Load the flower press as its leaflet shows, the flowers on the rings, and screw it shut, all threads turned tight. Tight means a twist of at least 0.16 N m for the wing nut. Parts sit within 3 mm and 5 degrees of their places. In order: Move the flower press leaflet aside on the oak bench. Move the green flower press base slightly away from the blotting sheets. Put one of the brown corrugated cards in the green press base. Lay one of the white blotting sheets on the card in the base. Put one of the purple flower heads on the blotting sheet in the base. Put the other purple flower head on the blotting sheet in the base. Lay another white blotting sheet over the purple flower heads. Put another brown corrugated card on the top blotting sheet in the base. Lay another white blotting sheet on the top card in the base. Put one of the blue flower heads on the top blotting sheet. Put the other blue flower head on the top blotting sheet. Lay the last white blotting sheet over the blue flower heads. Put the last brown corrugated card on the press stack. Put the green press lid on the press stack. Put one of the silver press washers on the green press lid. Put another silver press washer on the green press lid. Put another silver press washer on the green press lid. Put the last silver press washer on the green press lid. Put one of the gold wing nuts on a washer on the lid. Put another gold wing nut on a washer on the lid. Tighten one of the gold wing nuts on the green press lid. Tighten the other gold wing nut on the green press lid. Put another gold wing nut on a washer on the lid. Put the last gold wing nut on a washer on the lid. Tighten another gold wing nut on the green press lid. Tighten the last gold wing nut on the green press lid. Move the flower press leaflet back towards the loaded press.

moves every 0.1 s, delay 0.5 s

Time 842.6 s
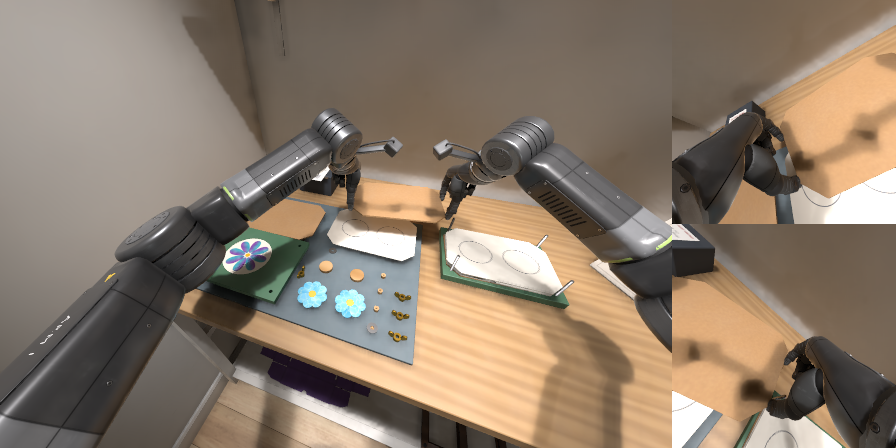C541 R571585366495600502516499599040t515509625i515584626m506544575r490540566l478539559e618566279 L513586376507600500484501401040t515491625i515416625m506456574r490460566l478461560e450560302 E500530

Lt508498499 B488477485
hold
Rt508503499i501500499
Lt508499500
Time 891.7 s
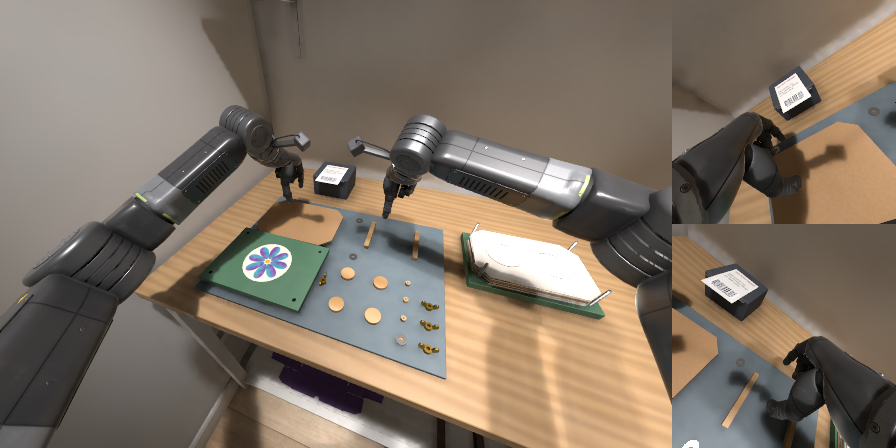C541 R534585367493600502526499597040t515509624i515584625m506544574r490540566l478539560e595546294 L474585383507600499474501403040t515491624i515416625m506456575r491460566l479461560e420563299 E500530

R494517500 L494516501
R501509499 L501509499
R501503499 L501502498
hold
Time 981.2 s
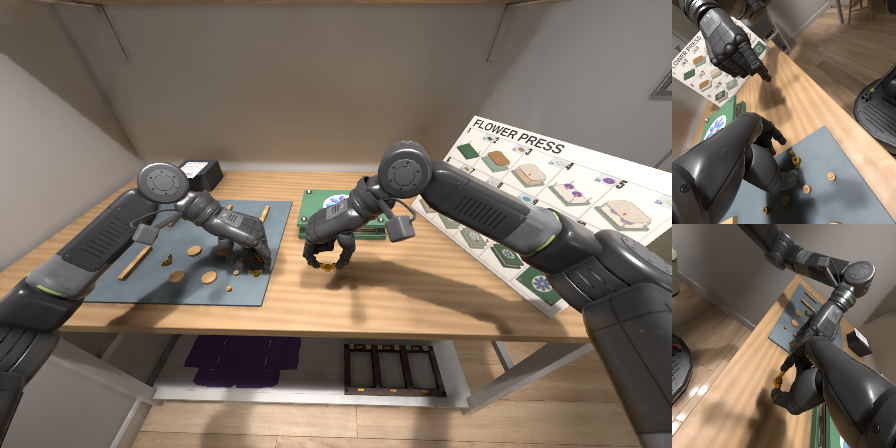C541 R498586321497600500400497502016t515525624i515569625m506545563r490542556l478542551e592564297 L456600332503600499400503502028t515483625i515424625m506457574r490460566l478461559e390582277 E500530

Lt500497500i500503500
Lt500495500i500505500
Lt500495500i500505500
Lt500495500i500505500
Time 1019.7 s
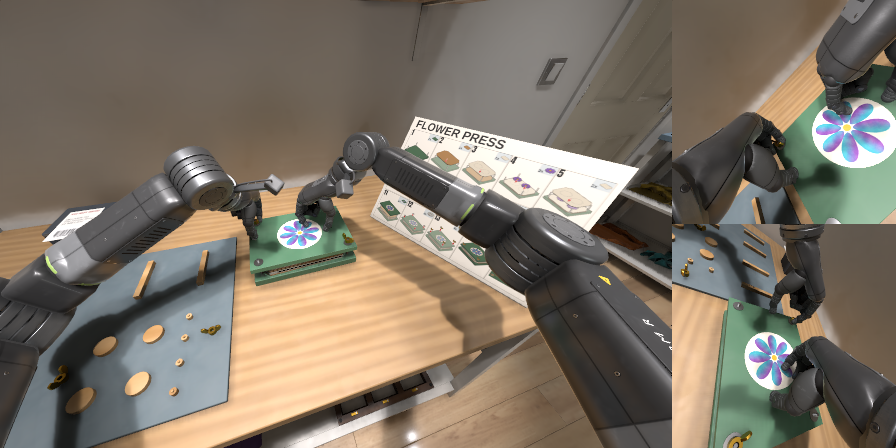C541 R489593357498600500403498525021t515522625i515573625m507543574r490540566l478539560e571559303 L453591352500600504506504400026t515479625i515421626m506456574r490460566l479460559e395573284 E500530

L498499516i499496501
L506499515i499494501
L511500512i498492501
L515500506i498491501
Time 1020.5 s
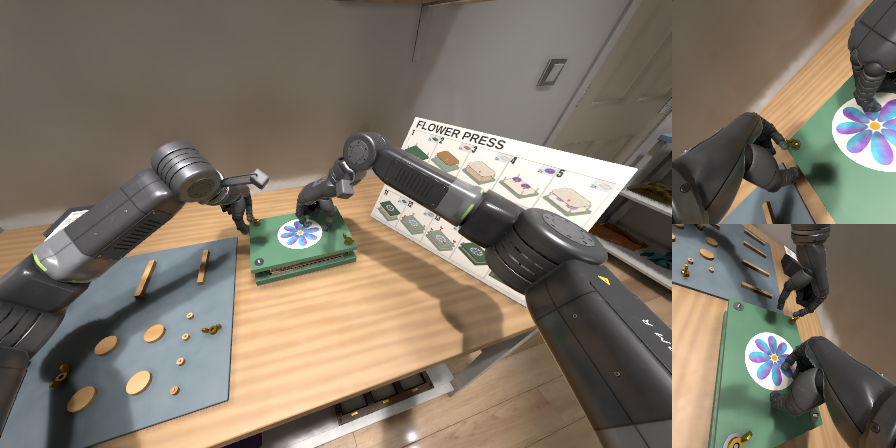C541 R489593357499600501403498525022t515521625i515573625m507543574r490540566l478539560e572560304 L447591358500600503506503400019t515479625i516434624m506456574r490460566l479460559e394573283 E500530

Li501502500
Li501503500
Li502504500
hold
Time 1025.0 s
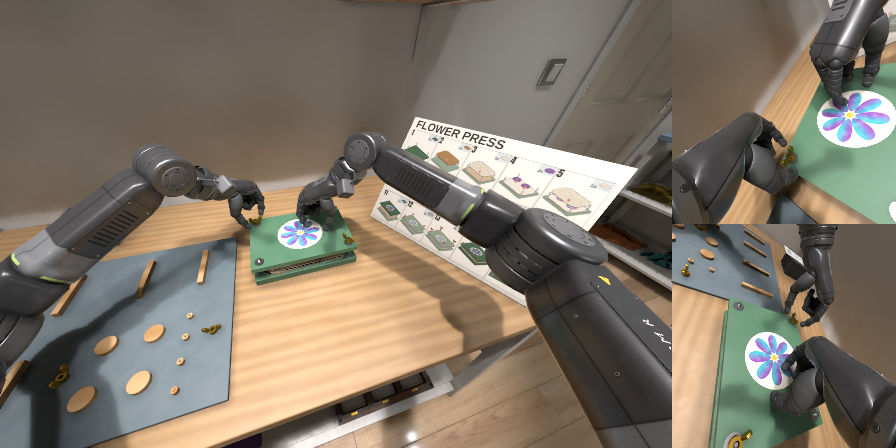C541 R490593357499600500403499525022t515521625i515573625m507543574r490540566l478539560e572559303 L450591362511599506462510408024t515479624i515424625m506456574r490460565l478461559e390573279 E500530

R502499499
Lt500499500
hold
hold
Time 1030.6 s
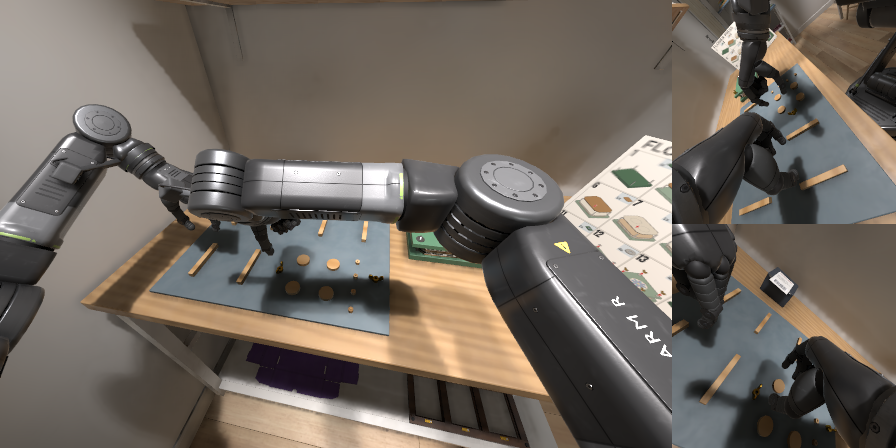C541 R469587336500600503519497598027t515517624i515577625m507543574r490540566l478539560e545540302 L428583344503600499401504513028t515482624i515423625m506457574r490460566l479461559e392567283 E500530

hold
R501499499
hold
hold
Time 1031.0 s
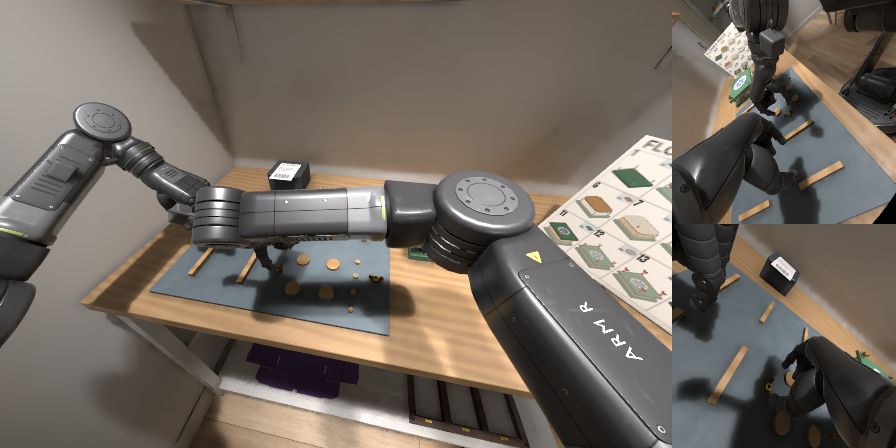C541 R469597335501600503524497597027t515517624i515577625m507543574r490540566l478539560e542545302 L427583344503600499402503518028t515482624i515423625m506457574r490460566l479461559e392564282 E500530

R501503498
R501508498
R501512498
R501513498500499500500
R501512498
R502510499e500511501
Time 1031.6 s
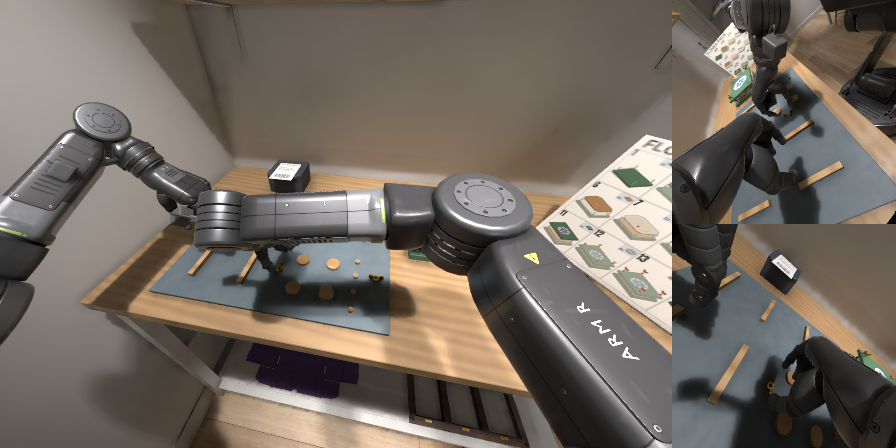C541 R469598335501600503524497597027t515517624i515577625m507543574r490540566l478539560e542546302 L427583344503600499402503518028t515482624i515423625m506457574r490460566l479461559e391564282 E500530

Re499509501
hold
hold
Rt500503500i500498500
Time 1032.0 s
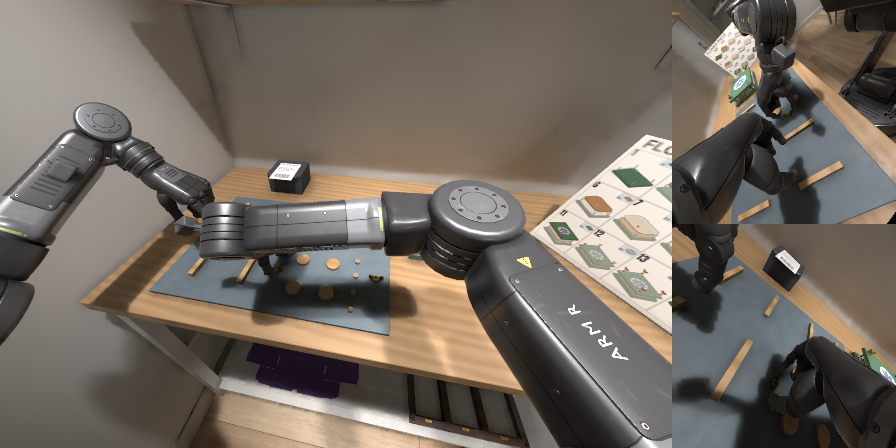C541 R469603335501600502523497597027t515517624i515577625m507543574r490540566l478539560e542548302 L427583344503600499402503518028t515482624i515423625m506457574r490460566l479461559e391564282 E500530

R501499499t500505500i500496500
hold
Rt500504500i500496500
Rt500504500i500496500
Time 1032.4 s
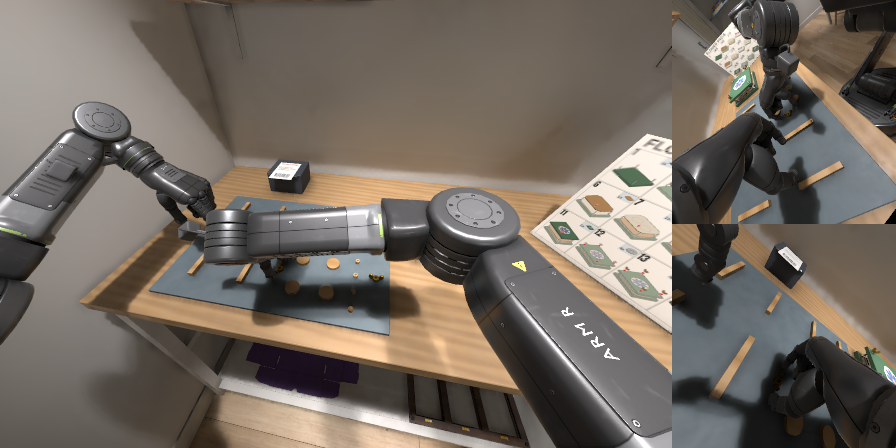C541 R469605335501600502523497597027t515517624i515577625m507543574r490540566l478539560e542551302 L427583343503600499402503518028t515482624i515423625m506457574r490460566l479461559e391564282 E500530

hold
Rt500504500i500496500
Rt500502500i500498500
Rt500506499i500494499m500500499r500500498l500500498
Rt500510498i501490498m500500497r500500497l501500497
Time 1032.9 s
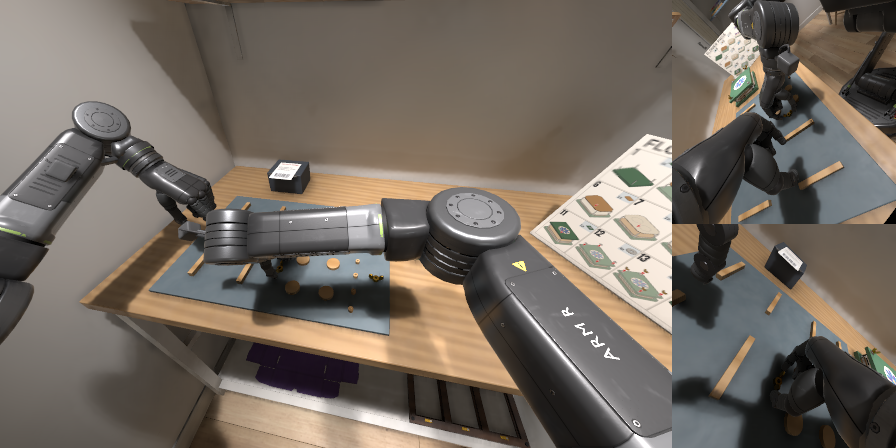C541 R469605335501600502523497597021t515522624i515573625m507543574r490540566l478539560e542551303 L427583343503600499402503518028t515482624i515423625m506457574r490460566l479461559e391564282 E500530

R501498499m500500497
R501493499t501512497i502488497m500500497r500500497l501501497
R501486499m500500497r500500497
R501475499m500500497l500500498
R501467499m500500497r500500497l500500498
R501460499
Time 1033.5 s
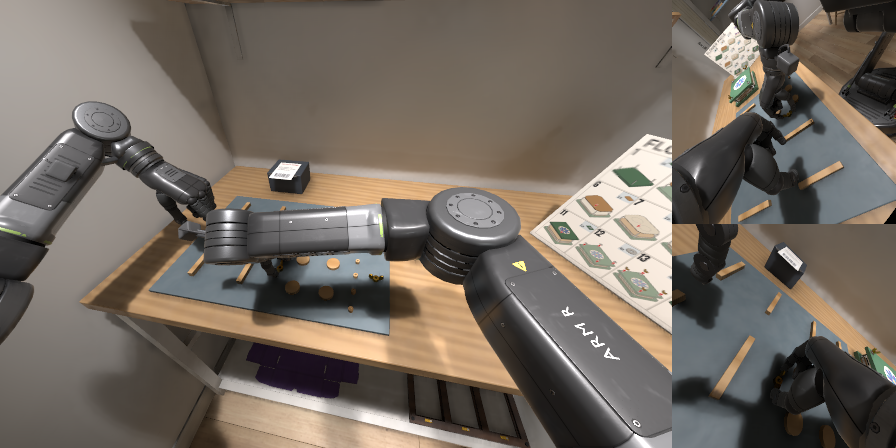C541 R469605335501600502523497597016t515525624i515569625m507543572r490540564l479539558e542551303 L427583343503600499402503518028t515482624i515423625m506457574r490460566l479461559e391564282 E500530

R501459499m500500497r499501497l500501498e498477496
R501466499e497476495
R500475499e497476494
R500487499m500501498r500501499l500501499e498483495
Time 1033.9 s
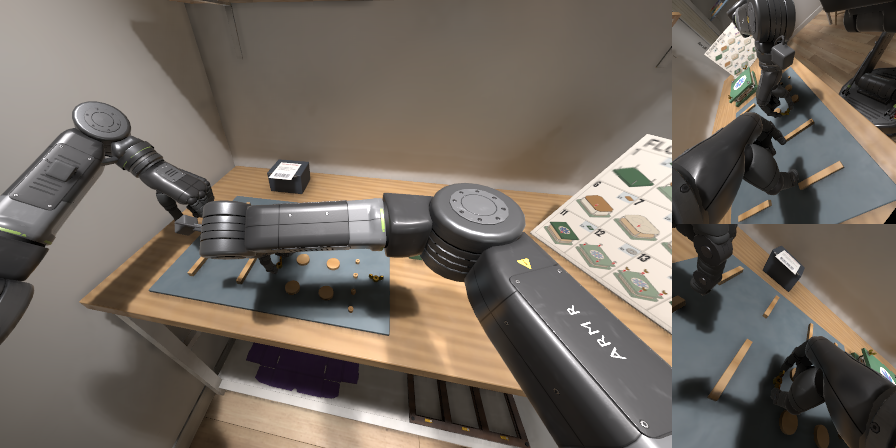C541 R469600335501600502523497597015t515526624i516569625m507543568r491540561l479540555e542549302 L427583343503600499402504518028t515482624i515423625m506457574r490460566l479461559e391564282 E500530

R501495499e498493498
hold
Rm500501499r500502499l500500499
hold
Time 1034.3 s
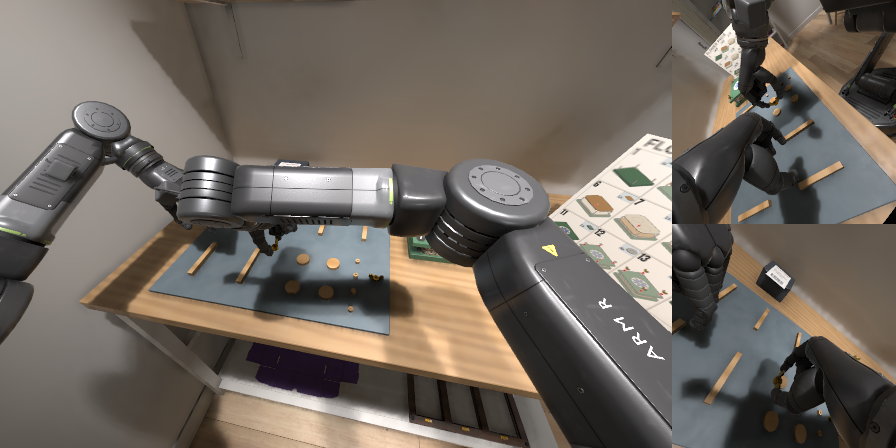C541 R469586335501600502523497597015t515526624i516569625m507543565r490541557l479541552e542540301 L427583343503600499402503518028t515482624i515423625m506457574r490460566l479461559e391564282 E500530

hold
R508498497 L508499497
R517499496 L517499496
R531499495 L531499495
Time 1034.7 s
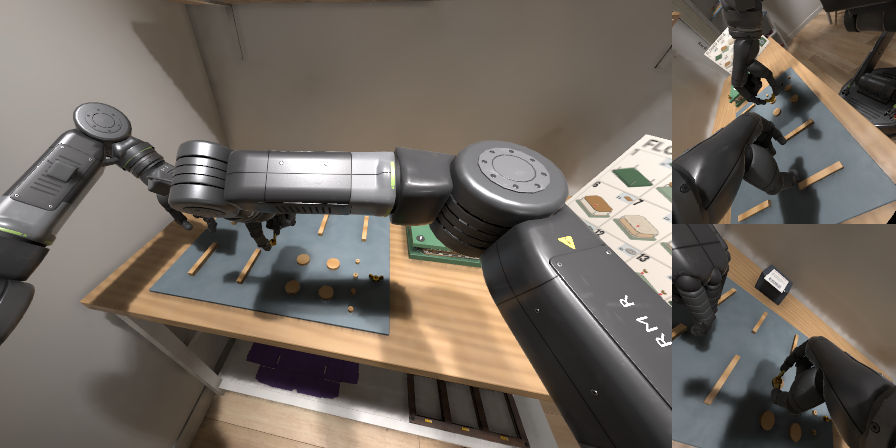C541 R469583335501600502523498597016t515526624i516569625m507544563r490541557l478542551e542536300 L427583343503600499402503518028t515482624i515423625m506457574r490460566l479461559e391564282 E500530

R542499493 L542498493
R553498491e549498502 L552499491
R558499490500500500500e555498498 L557499489e512504509
R560499490e558499495 L560499489e516502512
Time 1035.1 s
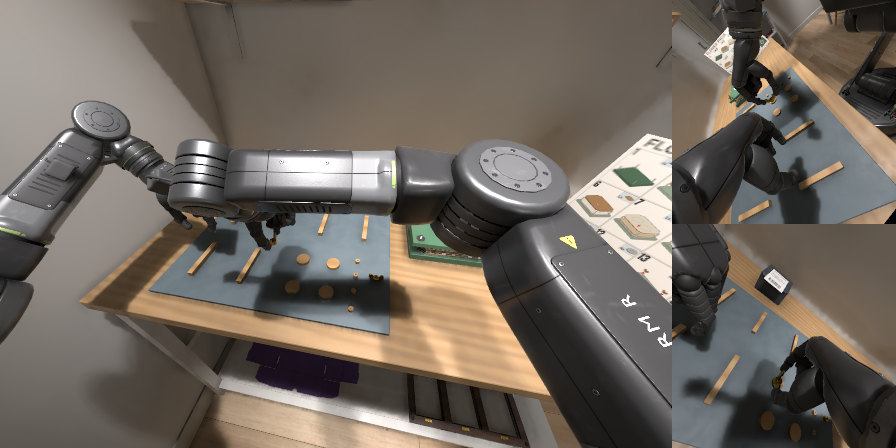C541 R470582335501600502523497597016t515526624i516569625m507545562r490543556l478542551e543536300 L428582343503600499402504518028t515482624i515423625m506457574r490460566l479461559e392564282 E500530

R560499489e557502491 L560498489
R560499489e557503487 L560499490
R560499490e559503482 L561499490
R560499490 L560499490
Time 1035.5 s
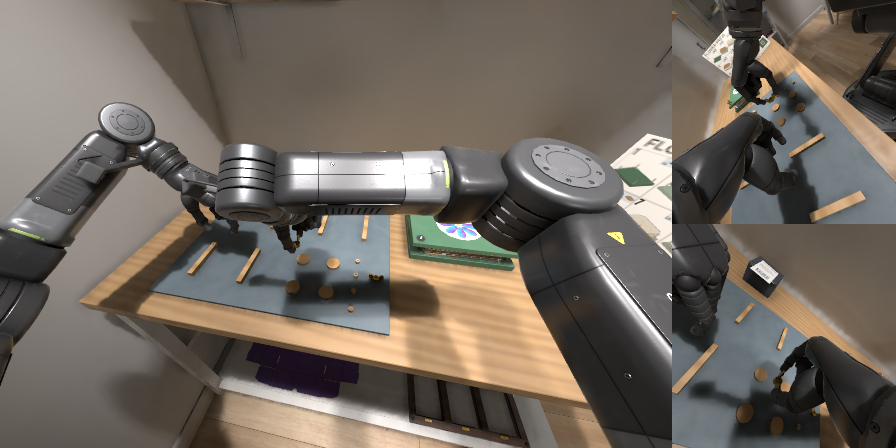C541 R484582332501600503523497597016t515526624i516569625m507545562r490543556l478542551e558536301 L442582341503600499402503518028t515482624i515423625m506457574r490460566l479461559e394566284 E500530

R561498490 L561498489
R561499489 L560499489
R560499490 L560499489
R560499490e553509457 L560499489
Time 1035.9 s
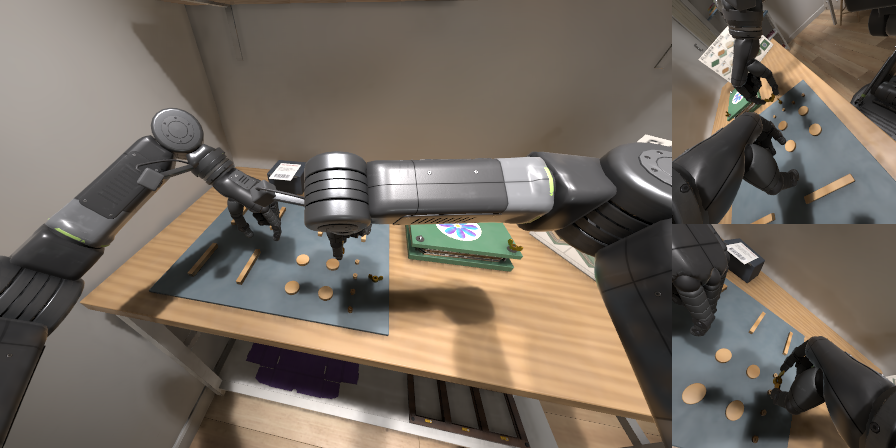C541 R508583329500600503523497597016t515526624i516569625m507545562r490543556l478542551e581536298 L466583337503600499402503518028t515482624i515423625m506457574r490460566l479461559e401567290 E500530

R559499490 L560500489e539494514
R557499490 L556504490
R552499490 L550511491
R537499493 L536524493
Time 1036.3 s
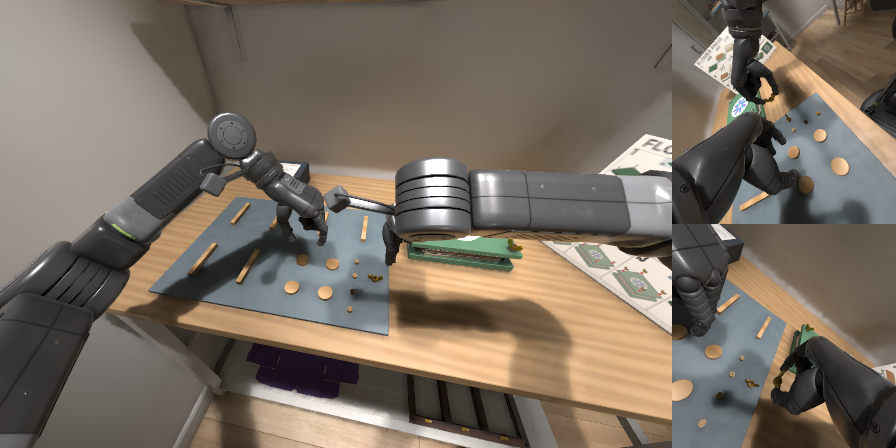C541 R531583325500600503523497597016t515526624i516569625m507545562r490543556l478542551e604539288 L489583334503600499402503518028t515482624i515423625m506457574r490460566l479461559e412568296 E500530

R522499495t503512498i501489498 L522532495
R508498498 L508530498
L502521499
Rt500511497i501488497 L500510499
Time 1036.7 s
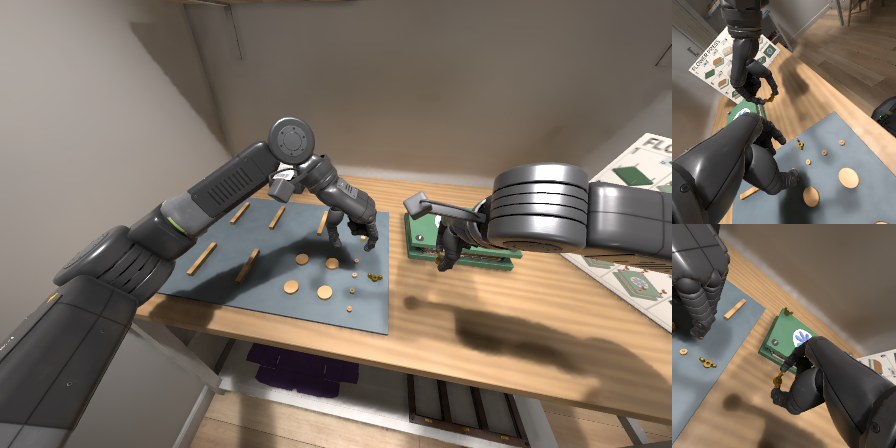C541 R554583322500600503523497597016t515526624i516569625m507545562r490543556l478542551e623543270 L513583330503600499402503518028t515482624i515423625m506457574r490460566l479461559e427566302 E500530

L500504498
hold
hold
hold
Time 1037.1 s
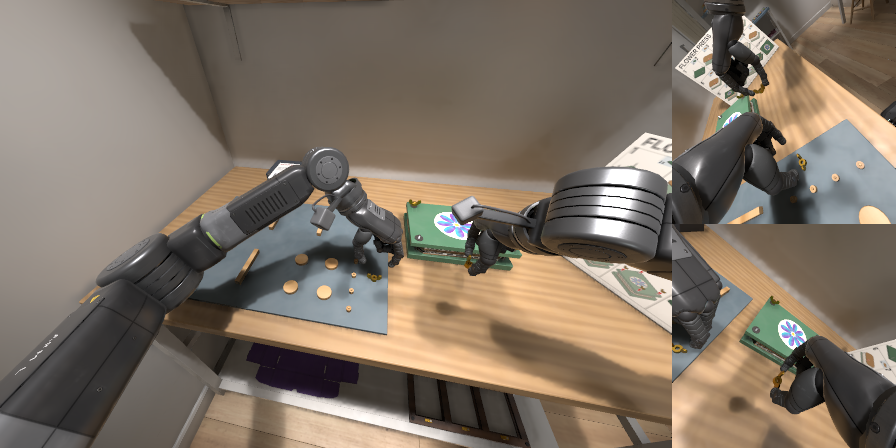C541 R565583320500600503523497597016t517526625i515569625m507545562r490543556l478542551e629546260 L523594328503600499402503518028t515482624i515423625m506457574r490460566l479461559e434572302 E500530

hold
hold
R498499499 L498499500
L497499500
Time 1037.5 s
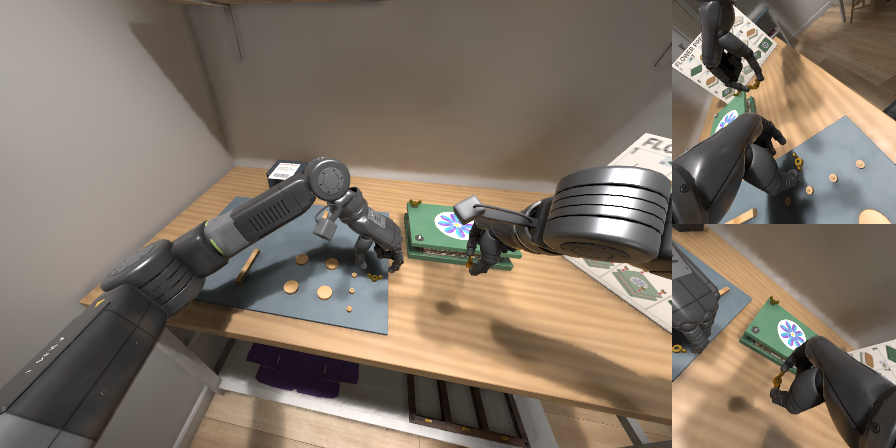C541 R565583320501600503523497597016t516526624i515569625m507545562r490543556l478542551e630546259 L524597328503600499402503518028t515482624i515423625m506457574r490460566l479461559e434574302 E500530

hold
R498498499
hold
Rt499512497
L499499499
L499503499
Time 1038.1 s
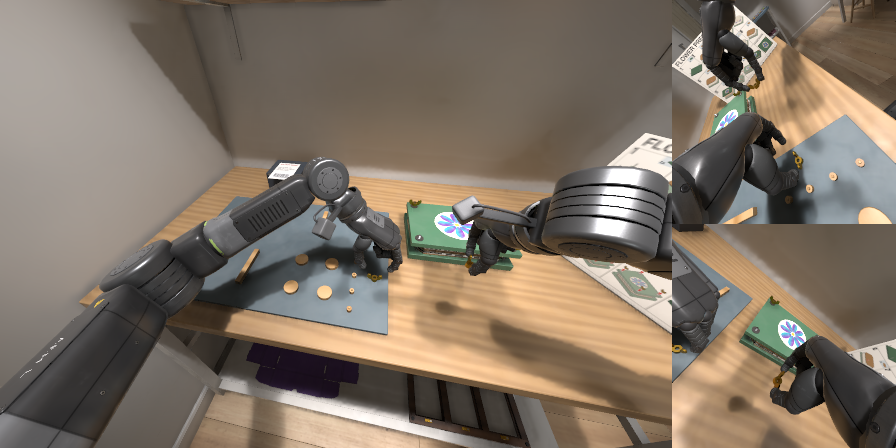C541 R565583320501600503523497597016t516526624i515569625m507545562r490543556l478542551e630546260 L523597328503600499402503518028t515482624i515423625m506457574r490460566l479461559e434574302 E500530

L499508498
L499512498500499500500
L499514499
L499513499
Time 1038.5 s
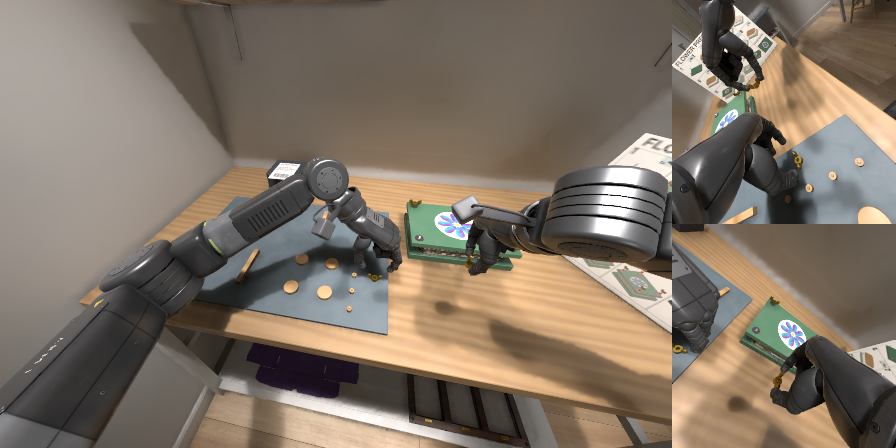C541 R565583320501600503523497597016t516526624i515569625m507545562r490543556l478542551e630546260 L523597328503600499402503518028t515482624i515423625m506457574r490460566l479461559e434574302 E500530

L499510499
hold
L499501499
hold
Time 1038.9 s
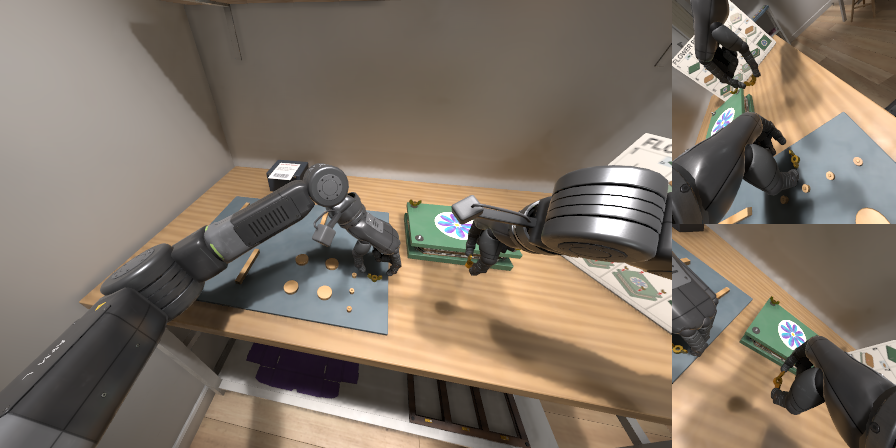C541 R565583320501600503523497597016t515526624i515569625m507545562r490543556l478542551e630546260 L523601328503600499402503517028t515482624i515423625m506457574r490460566l479461559e433575301 E500530

Lt500495500i500505500
hold
Lt500495500i500505500
Lt500496500i500505500
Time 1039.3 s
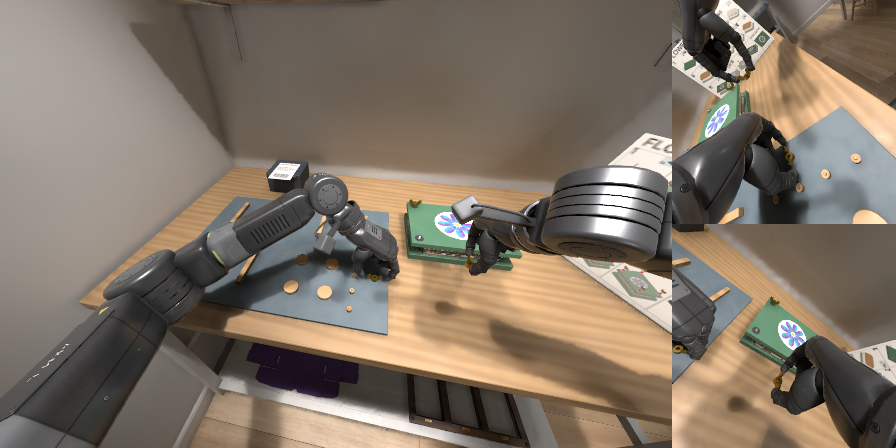C541 R565583320501600503523497597016t515526624i515569625m507545562r490543556l478542551e630546260 L523605328503600499401503517028t515482624i515423625m506457574r490460566l479461559e433578301 E500530

Lt500497500i500505500
Lt500497500i500506500
Lt500498500i500504499
Lt501494499i501507498m500500498r500500498l500500499
Lt501489497i501511497m500500497r500500497l500500497
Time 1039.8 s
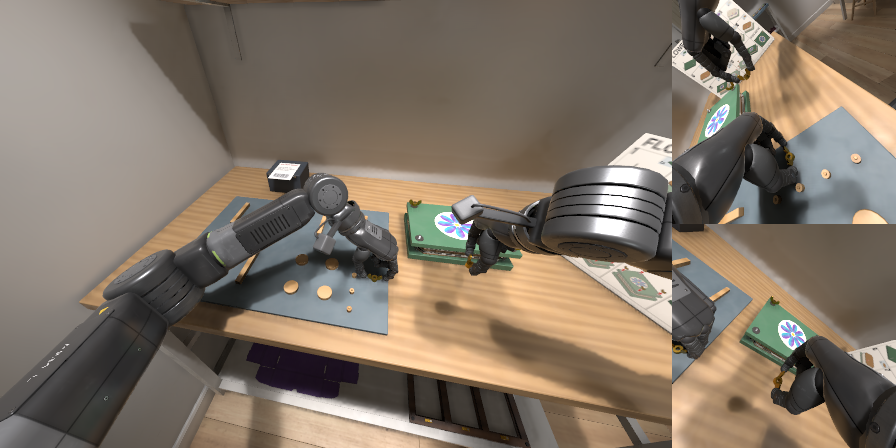C541 R565583320501600503523497597016t515526624i515569625m507545562r490543556l478542551e630546260 L523605328503600499401503517021t515478624i515428626m506457574r490460566l479461559e433578301 E500530

Lt501488497m500500497r500500497l501500497
Lt501488497i501511497m500500497r500500497
Lm500500497r500500497l501499498
Lm500500497r500500497l500500498
Lm500500497r500500497l500500498
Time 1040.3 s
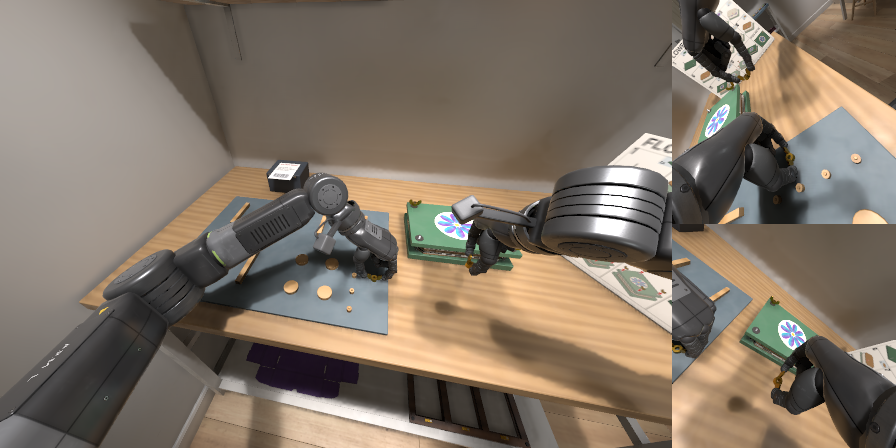C541 R565583320501600503523497597016t515526624i515569625m507545562r490543556l478542551e630546260 L523605328503600499401503517018t515477624i515432625m506457574r490460565l479461559e433578301 E500530

Lm500500497r500499497l500500498
L499498499
L499492499m500500497r500499498l500499498
L499483499
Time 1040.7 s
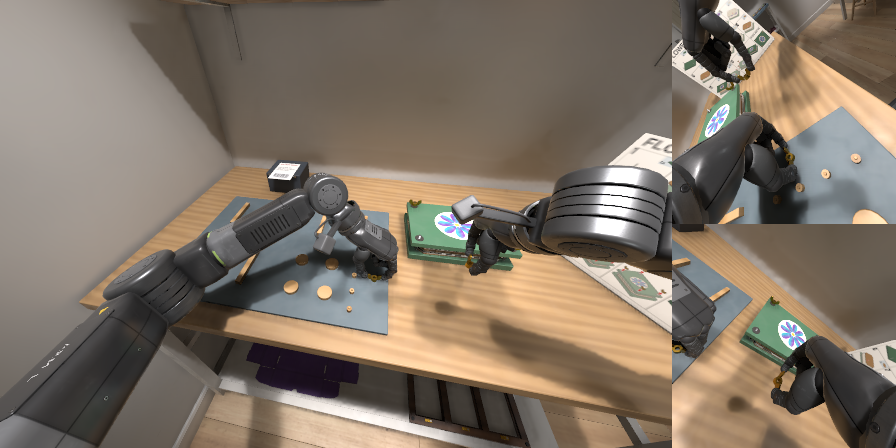C541 R565583320501600503523497597016t515526624i515569625m507545562r490543556l478542551e630546260 L523605328503600499401503517016t515475624i515432625m506457570r490460561l479461556e433578301 E500530

L500471499e503481504
R499499501 L499462499t500489498m500499499r499499499l500499499
R500499509500497500500 L496455501
R500499519500494500500 L492456503
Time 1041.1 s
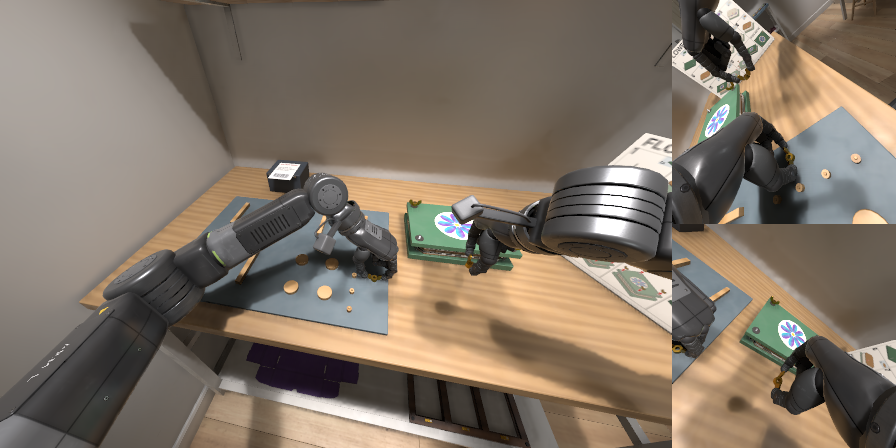C541 R565583320501600503523497597016t515526624i515569625m507545562r490543556l478542551e630546260 L523605328503600499401503517016t515475624i515432625m506456566r490459558l479460553e433578301 E500530

R500498536500488500500 L487466507
R500497549500484500500 L483481509
R500497557500481500500e490499517 L479492512
R500497558501481500500 L479496512
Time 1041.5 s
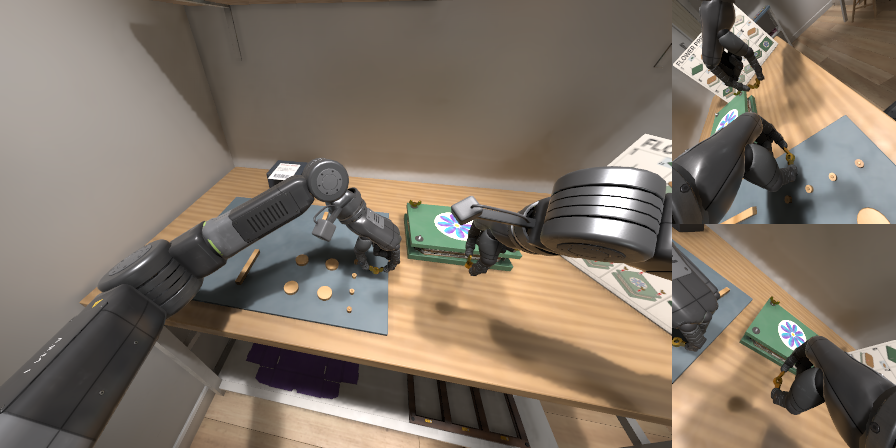C541 R565583320501600503523497597016t515526624i515569625m507545562r490543556l478542551e630546260 L523595328503600499402503517017t515475624i515432625m506456564r490459557l478459552e433572302 E500530

R501497554501483500500 L481498510
R501498547501485500500 L483499508
R501497535501488500500 L487499506
R500497522501492500500 L492499504
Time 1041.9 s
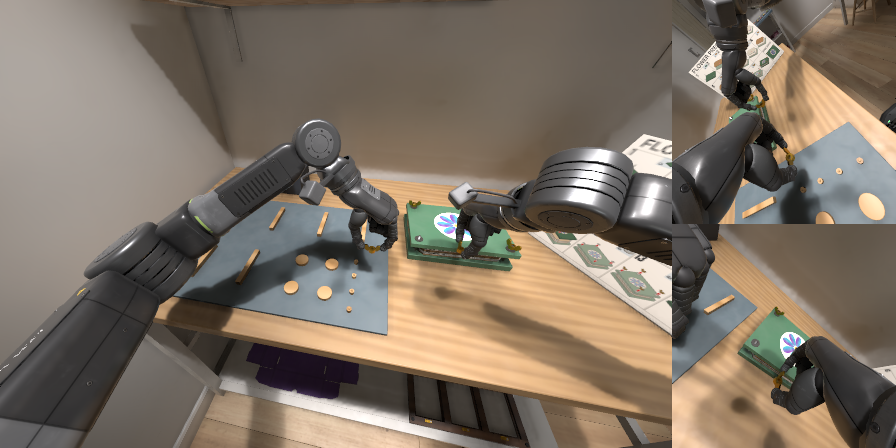C541 R565583333500600502510498600016t515526624i515569625m507545562r490543556l478542551e628548264 L519583331503600499401503517017t515476624i515432625m506456563r490458556l478459551e433565303 E500530

R500497511501496500500 L496499501
hold
R499499500 L498499499
R499499499501500500500
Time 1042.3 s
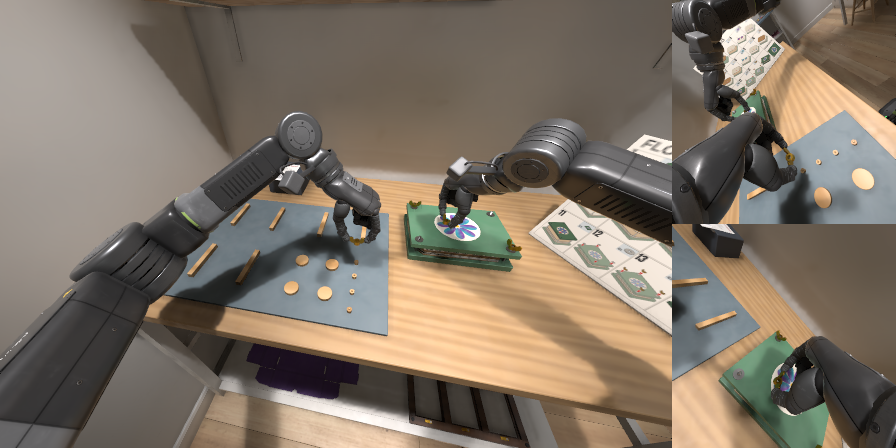C541 R566583354500600501486499599016t515526624i515569625m507545562r490543556l478542551e622548272 L512582335503600499401503517017t515476624i515432625m506456563r490458556l478459551e429565302 E500530

hold
hold
hold
B501497500
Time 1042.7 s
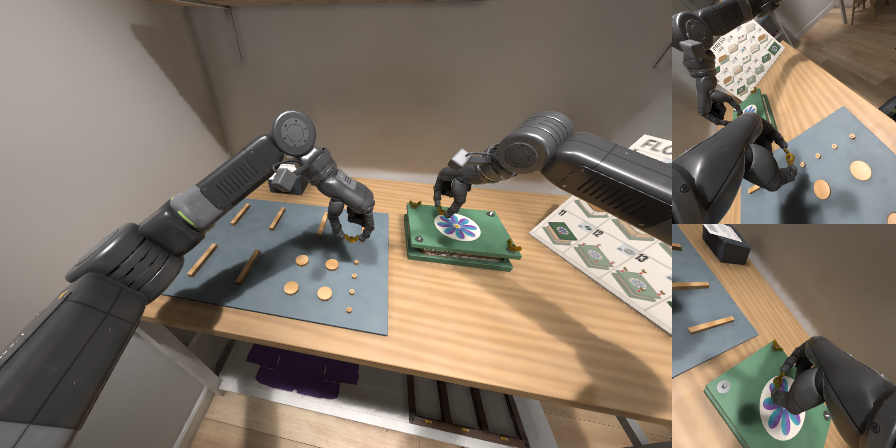C541 R566582361500600502478498598016t515526624i515569625m507545562r490543556l478542551e620548275 L510582337503600499401503517017t515476624i515432625m506456563r490458556l478459551e429565302 E500530

B504487500
B508473500
L503499500500500501500 B511459500
L506500500 B514450500
B516444500
